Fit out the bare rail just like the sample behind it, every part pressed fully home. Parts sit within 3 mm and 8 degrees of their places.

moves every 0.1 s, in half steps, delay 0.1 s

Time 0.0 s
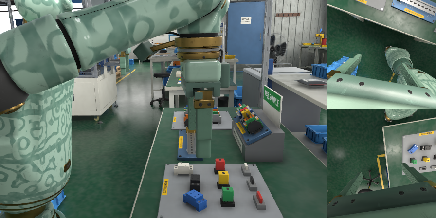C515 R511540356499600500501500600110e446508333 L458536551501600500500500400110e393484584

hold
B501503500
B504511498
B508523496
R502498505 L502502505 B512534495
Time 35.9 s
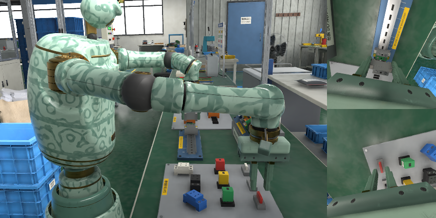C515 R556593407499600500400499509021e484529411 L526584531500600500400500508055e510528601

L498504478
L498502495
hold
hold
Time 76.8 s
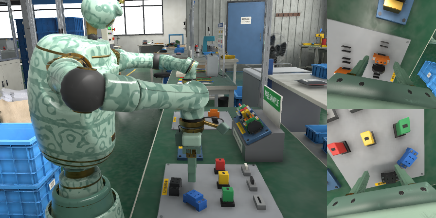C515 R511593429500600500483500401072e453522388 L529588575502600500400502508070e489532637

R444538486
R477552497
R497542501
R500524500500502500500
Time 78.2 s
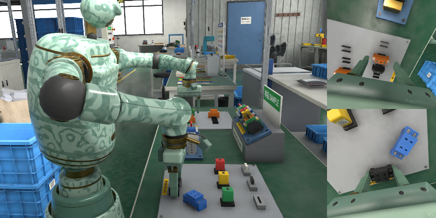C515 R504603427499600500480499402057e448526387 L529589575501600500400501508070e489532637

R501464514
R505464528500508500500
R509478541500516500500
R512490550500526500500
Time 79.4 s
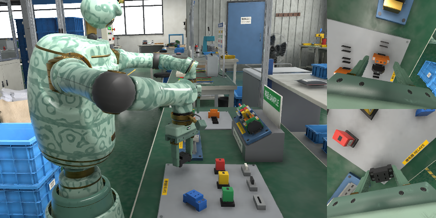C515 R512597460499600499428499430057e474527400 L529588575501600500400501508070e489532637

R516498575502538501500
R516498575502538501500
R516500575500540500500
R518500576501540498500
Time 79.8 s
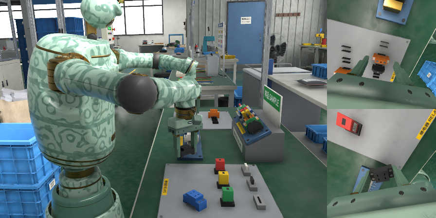C515 R516597475499600499412499453057e485530411 L529588575501600500400501508070e489532637

R516500575501538498500
R516498575501538498500e540508560
R516498575500540500500
R517498573500538500500
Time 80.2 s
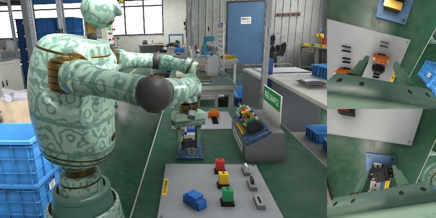C515 R519597490499600499402499480057e494533424 L529589575501600500400501508070e489532637

R517500573501538498500
R514500567501534498500
R512498554501528498500
R508498536500520500500
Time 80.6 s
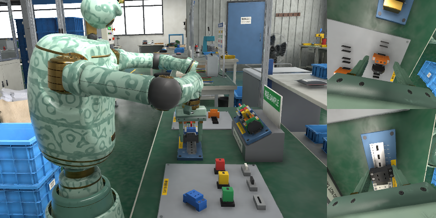C515 R523597505499600499400499506057e499535437 L529589575501600500400501508070e489532637

R504500518500510500500
hold
hold
hold
hold
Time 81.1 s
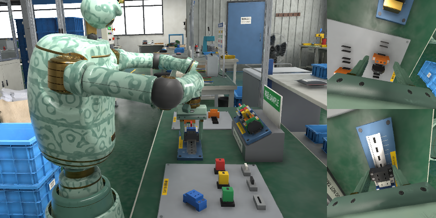C515 R523597507499600499400499509057e500536439 L529589575501600500400501508070e489532637

hold
R498510504
R499520506
R499524506
R501522503
R500520500
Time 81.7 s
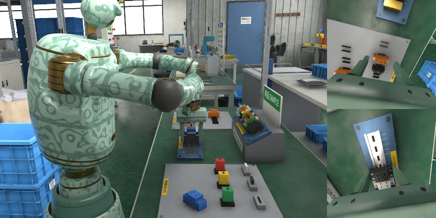C515 R523601508499600499400499509057e499538440 L529589575501600500400501508070e489532637

R498520499
R498522499500500500500
hold
hold
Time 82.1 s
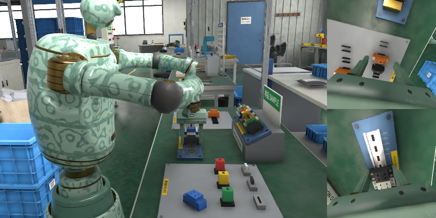C515 R523602508499600499400500509057e499539441 L529588575502600500400502508070e489532637

R498510499500500500515
R498502499
R500496500
hold
hold
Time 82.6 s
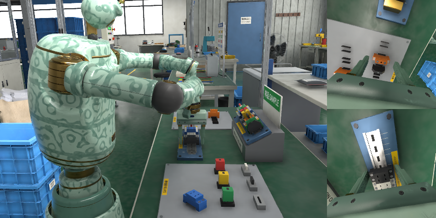C515 R523602508499600499400499509072e499539440 L529588575501600500400501508070e489532637

hold
hold
hold
R498478495
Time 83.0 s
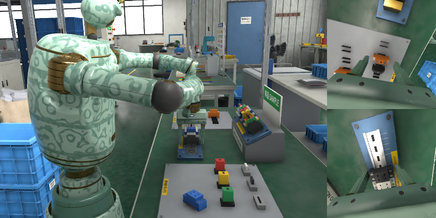C515 R523602508499600499400499509072e499539440 L529588575501600500400501508070e489532637

R499462486
R497462455500510500500
R492474423500518500500
R491486399500524500500
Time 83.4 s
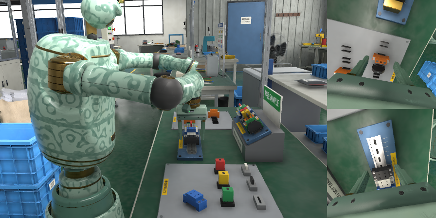C515 R523596502500600499401500513072e497535432 L529589575501600500400501508070e489532637

R489494390500528500500
R489498385500528500500
R488500387499528502500
R488500387499528502500
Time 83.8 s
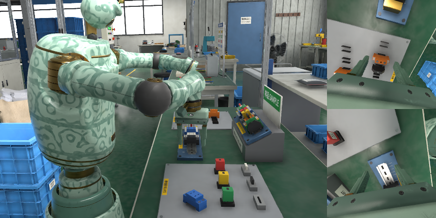C515 R521594479500600500405500532072e486534413 L529589575501600500400501508070e489532637

R490500388499526502500
R490500388498526499500
R490500388498526499500
R490500388499526502500
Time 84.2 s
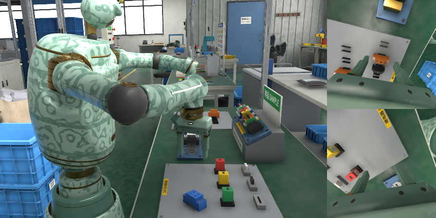C515 R519594452500600500414500552072e471533399 L529589575501600500400501508070e489532637

R489498390499526502500
R491498386500528500500
R490498388500528500500
R489500390498526499500e442484473
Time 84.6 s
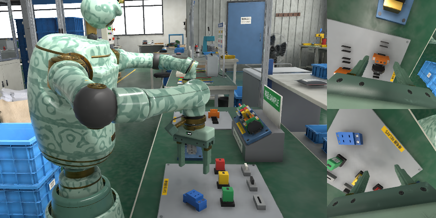C515 R517594432499600500424499565072e457532390 L529588575501600500400501508070e489532637

R489500394497524501500
R491498416500520500500
R495498438500516500500
R497500464
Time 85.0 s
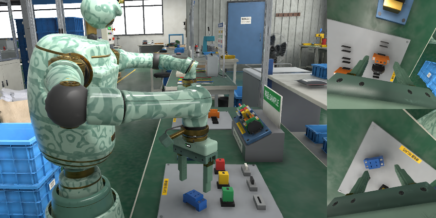C515 R515594412499600500436499577072e448530387 L529588575501600500400501508070e489532637

R498500483497504501500
hold
hold
hold
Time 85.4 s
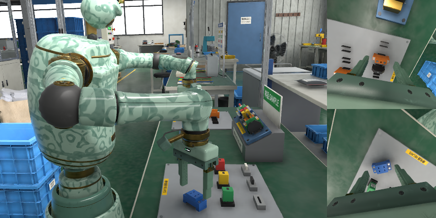C515 R515594409499600499438500579072e448529387 L529588575501600500400501508070e489532637

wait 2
R500510500
R500522500
R498534499
R497538501
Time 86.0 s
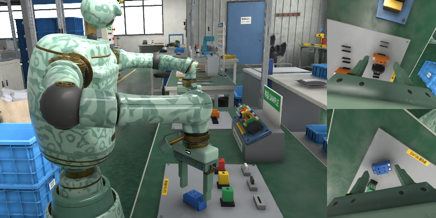C515 R515597409499600499438500579072e448531387 L529588575501600500400501508070e489532637

R499530502501500498500
R500520500
hold
hold
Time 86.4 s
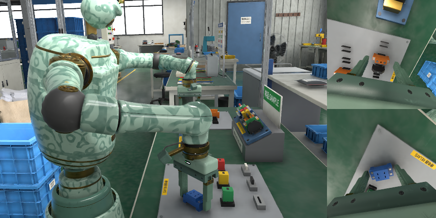C515 R515603409499600500438500579072e448532387 L529588575501600500400501508070e489532637

hold
R499498502500500500475
hold
R500500500
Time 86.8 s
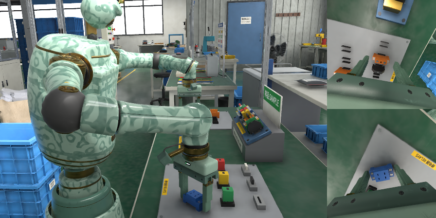C515 R515603409499600500438500579057e448532387 L529588575501600500400501508070e489532637

hold
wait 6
R499482506
R499464518
R503464549500490500500
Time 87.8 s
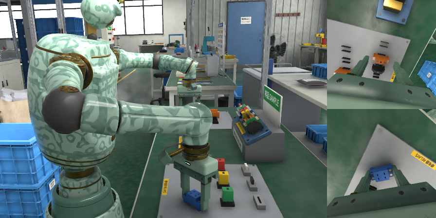C515 R515601410499600500438500578057e448531387 L529589575501600500400501508070e489532637

R506476581500478500500
R509490601500472500500
R510494612500470500500e559502525
R508498616500468500500
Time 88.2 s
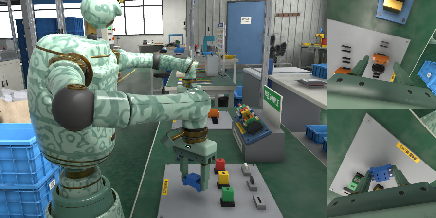C515 R517597430499600499425500566057e458532390 L529589575501600500400501508070e489532637

R508498616500470500500
R508500616502470501500
R510500617502470501500
R509500618500470500500
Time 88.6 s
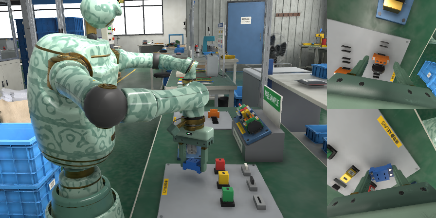C515 R519597454499600499412500548057e473534400 L529589575501600500400501508070e489532637

R508498616501470498500
R508498616503470499500
R509498614502470501500e566500576
R509500614500470500500
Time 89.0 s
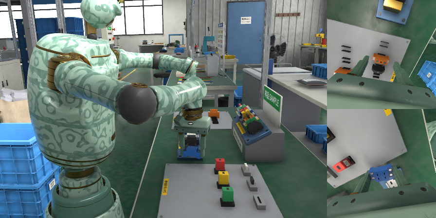C515 R521597475499600499405499531057e487535415 L529589575501600500400501508070e489532637

R508500611501472498500
R507498592501478498500
R504498568501482498500
R501498539
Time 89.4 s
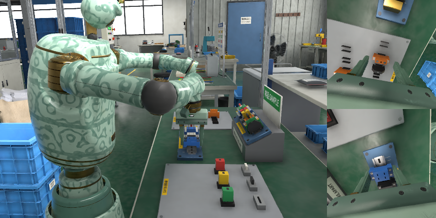C515 R522597496499600499401500512057e496535431 L529589575501600500400501508070e489532637

R501498519502496501500
R502498505502498501500
R500500500
hold
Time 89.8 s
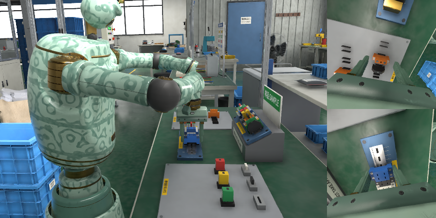C515 R523597500499600499400499509057e497536433 L529589575501600500400501508070e489532637

hold
hold
R498508504
R498520508
R499524506
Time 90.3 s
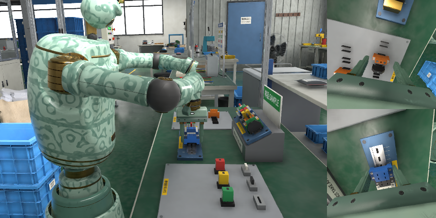C515 R523598500499600500400499509057e497537433 L529589575501600500400501508070e489532637

R501522503
R499520502
R498520499
R499522497
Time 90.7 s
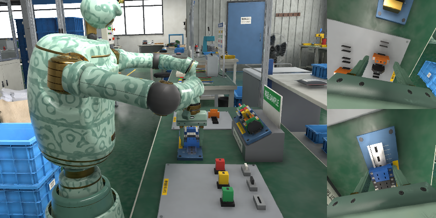C515 R523601501500600500400500509057e497538434 L529588575502600500400502508070e489532637

hold
hold
R499512497500500500511 L502514501
R499502497 L502530501
L500544500
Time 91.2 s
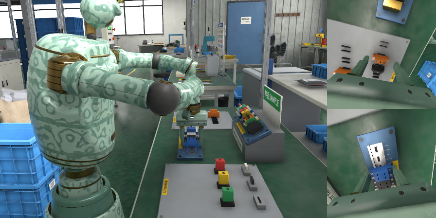C515 R523602501499600499400499509068e497539434 L529592575501600500400501508070e489534637

R499492502 L498546499
L497538501
L500524500
L500512500
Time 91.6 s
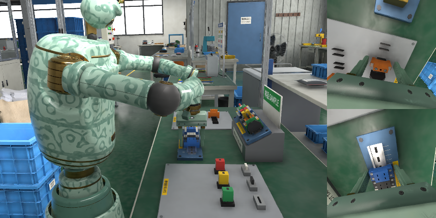C515 R523602501500600499400500509068e497539434 L529599575501600500400501508070e489538637

R498498499 L498504499
hold
L498498499500500500475
hold
hold
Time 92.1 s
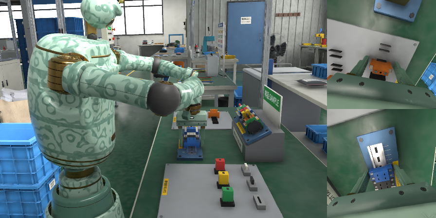C515 R523602501500600500400500509068e497538434 L529600575501600500400501508070e489538636

hold
hold
hold
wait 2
R500478500 L500476500
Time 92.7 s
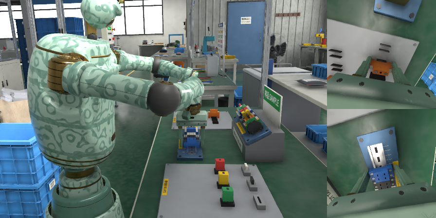C515 R523602501500600500400500509068e497538434 L529600575501600500400501508055e489538636

R503456495 L499452497
R521446470 L496430478
R541450440 L495422450
R555470419 L495436417
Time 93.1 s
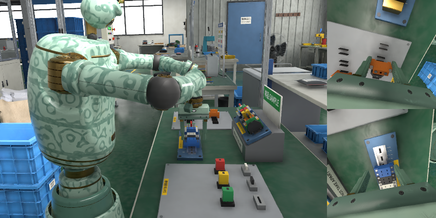C515 R527592495500600500400500509068e496532430 L528587571502600499400502508055e492532634

R562492411 L493462396
R566506408 L491480386
R567508406498500499460 L492488384
R564510407498500499460 L489490385
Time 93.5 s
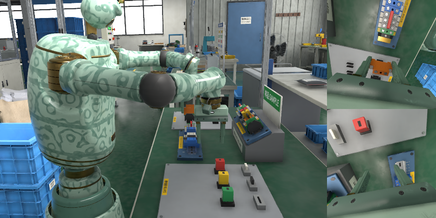C515 R540592476499600500400499509053e493530423 L527582548501600500400501509055e504527618

R564510407498500499468 L489490382
R564510407 L490490383
R561510412 L490492383
R551508430 L489492385
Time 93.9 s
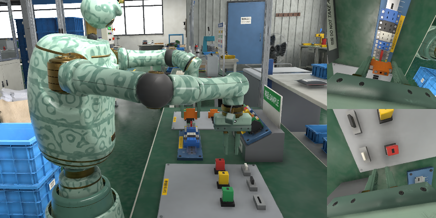C515 R554594457499600500400499509021e492530421 L524580524500600500400500509055e511525596

R538506448 L489492385e509502391
R522504468 L491500386
R510502485 L491512391
L494532415
